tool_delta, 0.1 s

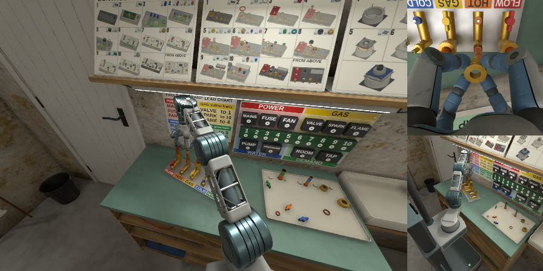R -93 545 608, 0 100 -1, -24 1 97, 28, tips 0 -23 157, 24 0 157, 0 24 157, -23 0 157. Base. Camera 735, 0 61 79, 100 0 0

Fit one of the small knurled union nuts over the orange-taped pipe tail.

R500509507499500500485t500512495i480500490m500480490r520499490 B500500500
